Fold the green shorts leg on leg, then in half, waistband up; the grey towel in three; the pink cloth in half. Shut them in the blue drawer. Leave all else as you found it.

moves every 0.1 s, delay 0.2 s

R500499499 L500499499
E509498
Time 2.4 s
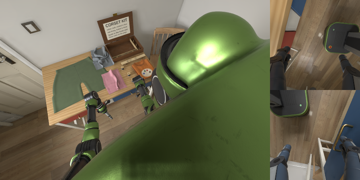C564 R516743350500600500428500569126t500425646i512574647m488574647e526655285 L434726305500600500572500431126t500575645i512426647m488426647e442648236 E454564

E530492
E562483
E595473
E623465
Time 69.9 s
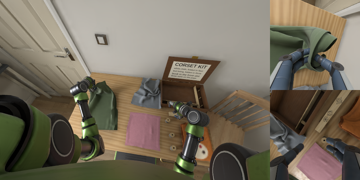C558 R566675315503597525553520418060t500461645i512538647m488538647e544653210 L413682372501593537507463593000t500500642i512483644m488484645e442657257 E508558

B493495504
B482487512
B469478520
B459471526
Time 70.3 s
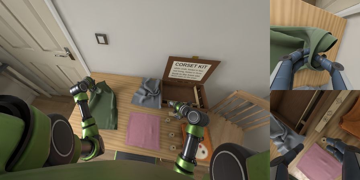C558 R566675314504597525553519418060t500461645i512538647m488538647e544653209 L413683372501593537507463593000t500500642i512483644m488484645e443657257 E508558

L503495494 B455467529
B455467529
B460471526
B470478520
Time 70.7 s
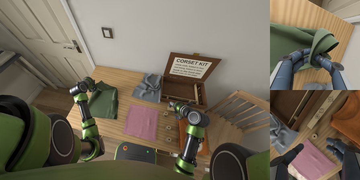C558 R566675315503597526553520418060t500461645i512538647m488538647e542653213 L413682372501593538507462592000t500500642i512483644m488484645e442657261 E508558

B482487512
hold
hold
hold
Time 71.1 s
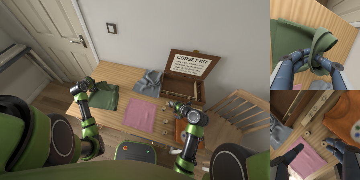C558 R565675316503597526553520418060t500461645i512538647m488538647e543653212 L412682373501593538507462592000t500500642i512483644m488484645e441657260 E508558

hold
hold
hold
hold
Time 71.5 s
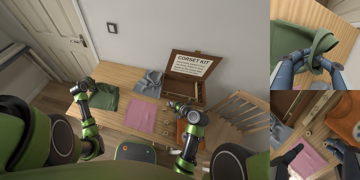C558 R566675315504597525553520418060t500461645i512538647m488538647e545653209 L413683372501593537507463593000t500500642i512483644m488484645e443657257 E508558

hold
hold
hold
hold
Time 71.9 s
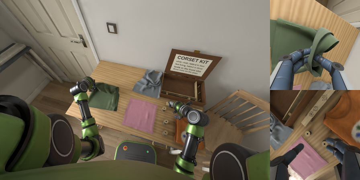C558 R566675315503597526553520418060t500461645i512538647m488538647e544653210 L412683373501593537507463592000t500500642i512483644m488484645e442657258 E508558

hold
hold
hold
hold
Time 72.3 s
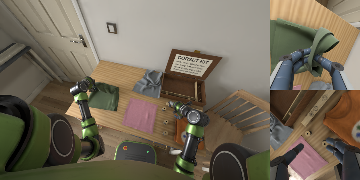C558 R566675315503597525553520418060t500461645i512538647m488538647e544653210 L413683372501593537507463592000t500500642i512483644m488484645e442657257 E508558

hold
hold
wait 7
L500499497502501500500
L499500494505502500500
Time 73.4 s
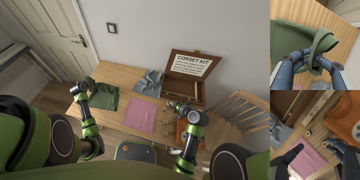C558 R566675315503597525553520418060t500461645i512538647m488538647e544653210 L413683372501593537507463592000t500500642i512483644m488484645e442657257 E508558

L498501491508503499500
L498503489511504499500
L498505487512504499500
L498507486513505499500t500483490
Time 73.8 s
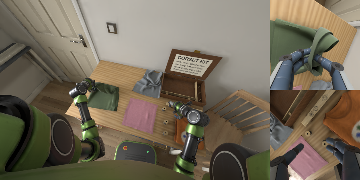C558 R566675315503597525553520418060t500461645i512538647m488538647e544653210 L412683371502590543509457590000t500500642i512483644m488484645e443657255 E508558

L497508485513505498500
L497509485513504498500
L497509485513504499500
L497510485513503499500
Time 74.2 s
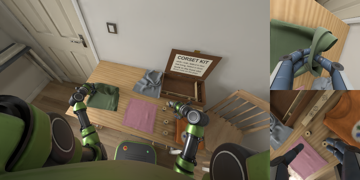C558 R566675315503597525553520418060t500461645i512538647m488538647e544653210 L411685367507583555514444582000t500500642i512483644m488484645e447657248 E508558

L497511485513503499500i500514495
L497512484513503499500
L497513484514503499500
L497515484514502498500
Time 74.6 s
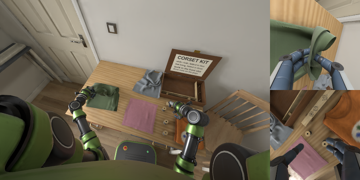C558 R566675315503597525553520418060t500461645i512538647m488538647e544653210 L411689363510574567516433572000t500500642i512483644m488484645e451657242 E508558

L498517484514501498500m500516494
L498518484514500498500
L498519484514500498500
L497520484513499498500
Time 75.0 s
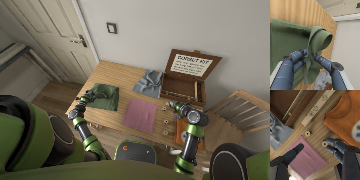C558 R566675315503597525553520418060t500461645i512538647m488538647e544653210 L410694358513562577516422560000t500500642i512483644m488484645e455656240 E508558

L498518486511499498500
L498514489508499498500
L499508493505499499500
hold
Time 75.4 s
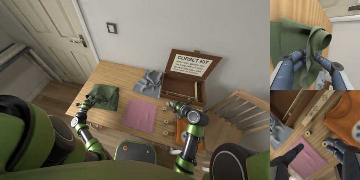C558 R566675315503597525553520418060t500461645i512538647m488538647e544653210 L409700353514550586514413548000t500500642i512483644m488484645e456656241 E508558

L500500499501500500500
hold
hold
hold
hold
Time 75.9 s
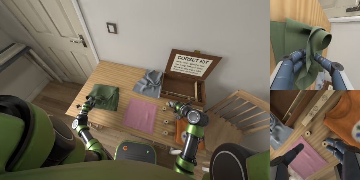C558 R566675315503597525553520418060t500461645i512538647m488538647e544653210 L409702352514547587513412545000t500500642i512483644m488484645e456656241 E508558

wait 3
Lt500486491i500512496m500514495
L500499498t500501498i500503499m500504498
Lt500521503i500492502m500492501
L500499497t500525503i500488502m500487501
L500498497t500529503i500486502m500485502
L499498497t500517501i500492501
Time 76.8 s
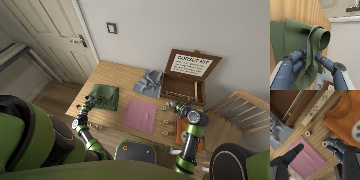C558 R566675315503597525553520418060t500461645i512538647m488538647e544653210 L409702352514547587513412545012t500510643i512481645m488482645e456656241 E508558

L499497497t500507500i500497500m500496500
L499498497m500501500
L500498497t500499500m500501500
L500498497m500501500
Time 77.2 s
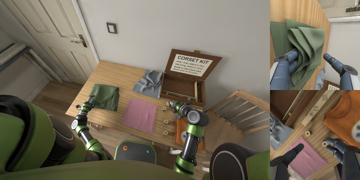C558 R566675315503597525553520418060t500461645i512538647m488538647e544653210 L408701351514547587513412545044t500531645i512470647m488470647e456656241 E508558

L499498494
L499498491
L498499486
L498499482
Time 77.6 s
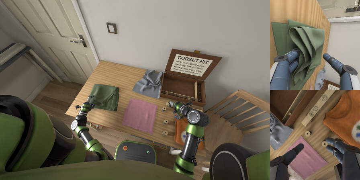C558 R566675315503597525553520418060t500461645i512538647m488538647e544653210 L408701350514547587513412546043t500530645i512471646m488470647e457656241 E508558

L497500479
L497500479
L497500479
L497499479
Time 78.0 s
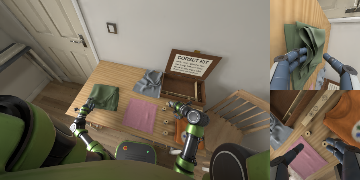C558 R566675315503597525553520418060t500461645i512538647m488538647e544653210 L407701345514547587513412545043t500530645i512471646m488470647e460655240 E508558

L497497479499501500500
L497495480497501500500
L498490482494500501500
L498486484491500501500
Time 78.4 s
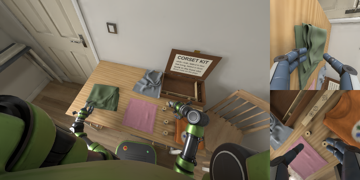C558 R566675315503597526553520418060t500461645i512538647m488538647e544653210 L406700337514547587513412546043t500530645i512471646m488470647e464655240 E508558

L499483487489500502500
L499482489488500502500
L499484491489500502500
L499487493492500501500
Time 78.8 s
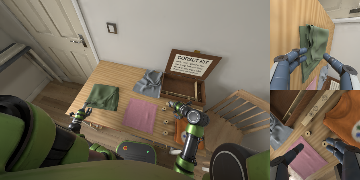C558 R566675315503597526553520418060t500461645i512538647m488538647e544653210 L406697332514555583514416553043t500530645i512471646m488471647e468653240 E508558

L499491496495500500500
hold
hold
hold
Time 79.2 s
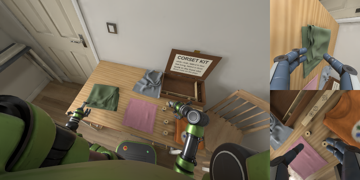C558 R566675315503597526553520418060t500461645i512538647m488538647e544653210 L405692330513564576515423562043t500530645i512471646m488471647e471653239 E508558

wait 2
R498500504500501500500 L503498507497501502500t500505500i500495500m500496500
R495501509t500504500i500497500m500497500 L506496515493503503500t500506500i500494500m500494500
R491502516499502500500t500502500i500498500m500498500 L510493527488505505500
R489503521498503500500t500505500i500496500m500496500 L514490535484507505500
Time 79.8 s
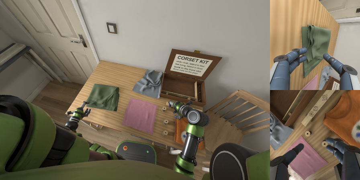C558 R566675315503597525553520418060t500461645i512538647m488538647e544653211 L405692330513565575515424563044t500531645i512470646m488470647e471653238 E508558

R487504525498504500500t500501500i500499500m500499500 L518489541482508506500
R486505527498504500500t500499500 L521488543481508507500
R486505529498504500500t500498500 L525489543481508507500
R486506529498504500500t500499500 L528490543482508507500
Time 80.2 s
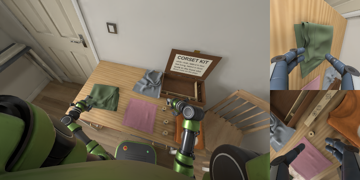C558 R562676322504597523550518416053t500465645i512535647m488535647e549655216 L410690341514577562525437573054t500536645i512465646m488465647e462654236 E508558

R486507530498504500500 L533492542484508507500
R486508529497504500500 L537495540486508507500
R487508527497503500500 L543498534488507506500
R488508524497502501500 L547499528490507505500
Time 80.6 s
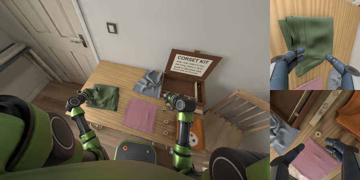C558 R558678332506598520546516413055t500463645i512535647m488535647e553657225 L419687355511590542537457582054t500536645i512465646m488465647e450657243 E508558

R490507521498502501500 L550501521491507504500
R492507519498502501500 L552502517493506503500
R492507518498501501500 L554503513494506503500
R493507517497501502500 L554503511495506503500
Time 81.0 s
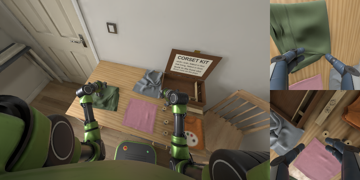C558 R554681340506598516543512411055t500463645i512535647m488535647e554657234 L434687365508595529546471584054t500536645i512465646m488465647e444657253 E508558

R493508516497501502500 L555504510495506503500
R494509515 L555504509495505502500
R493509516498501501500 L555505508495505502500
R493510516497502501500 L554505509496505502500
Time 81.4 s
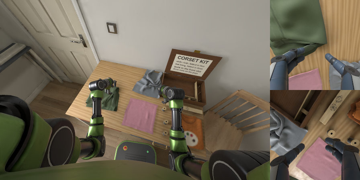C558 R551684347504599513542510410055t500463645i512535647m488535647e554657241 L452689369506598521553479582054t500536645i512465646m488465647e444657259 E508558

R493511517497502502500 L553506509495505502500
R493513518497502502500 L553508511495505502500
R493515520497502502500 L553509513494505502500
R492517521496502501500 L552511515493505502500
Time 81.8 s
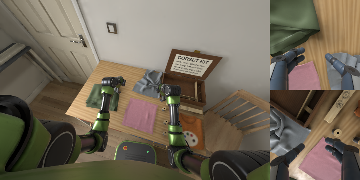C558 R549688352503600509540507409055t500463645i512535647m488535647e554656248 L470691373504599515558485580054t500536645i512465646m488465647e447656266 E508558

R492520523495502501500 L550515517492505502500
R492524523495502501500 L546521517493504502500
R493531521496502502500 L539529515494503502500
R494537518497502502500 L531535512496502501500
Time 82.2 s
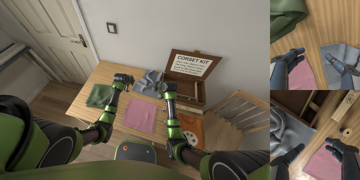C558 R546694359502600504538503407055t500463645i512535647m488535647e553655256 L488695377501600507563494577054t500536645i512465646m488465647e452653278 E508558

R496537511499501501500 L520535507
R498531505 L510530503
R499519501 L504519500
hold
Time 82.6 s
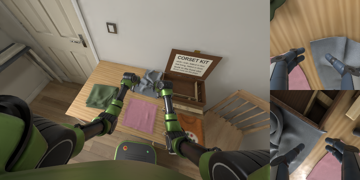C558 R544705366500600499536499407055t500463645i512535647m488535647e553653263 L499706382499600500565500576054t500536645i512465646m488465647e458649287 E508558

hold
R500500499
L499500499
hold
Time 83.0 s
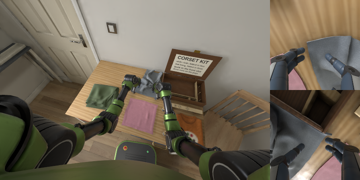C558 R544710367500600500536500407055t500463645i512535647m488535647e553653263 L501711382500600501565499576054t500536645i512465646m488465647e459649288 E508558

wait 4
R500500499
R500501499 L499501499
R499503499 L499502499
R499503499 L500503499
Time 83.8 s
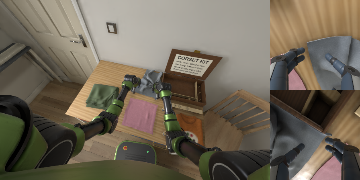C558 R544711366500600500536500407055t500463645i512535647m488535647e553653263 L500711382500600501565499576054t500536645i512465646m488465647e458649287 E508558

R499503499 L500503500
R500503500 L500503500
R500503500 L500503499
R500503499 L500504499
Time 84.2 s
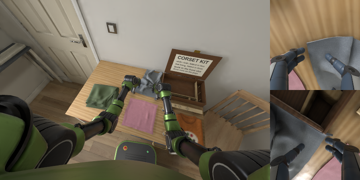C558 R544712366500600500536500407055t500463645i512535647m488535647e553653263 L500712382500600501565499576054t500536645i512465646m488465647e458649288 E508558

R500503499 L500504499
R500503499 L500504499
R500504499 L500504499
hold
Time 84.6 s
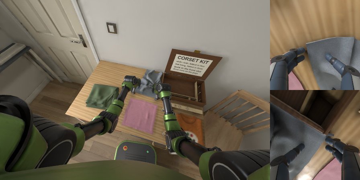C558 R544713367500600500536500407055t500463645i512535647m488535647e553653263 L500714383500600501565499576054t500536645i512465646m488465647e459649288 E508558

R500503499 Lt500502501
R500503499500500500500
hold
hold
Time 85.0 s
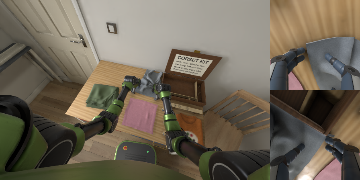C558 R544714367500600501536501407054t500464645i512535647m488535647e553653264 L501714383500600502565499576054t500536645i512465646m488465646e459649289 E508558

Rt500499501 L499503498
Lt500503501
hold
Lt500503501
Rt500504500i500496500m500496500 L500503499t500497500i500504500m500504500
R500502499t500505500i500495500m500495500 Lt500495500i500505500m500505500
Rm500495500
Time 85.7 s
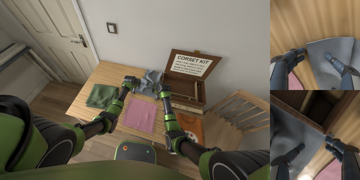C558 R544714367500600502536502407054t500464646i512535647m488535647e553653264 L500714383501600502565498576054t500536646i512465646m488465646e459649288 E508558

Rt500505500i500495500m500495500 Lt500495500i500505500m500505500
Rt500505500i500495500m500495500 Lt500495500i500505500m500505500
R500503497t500505500i500495500m500495500 Lt500495500i500505500m500505500
Rt500505500i500495500m500495500 Lt500495500i500505500m500505500
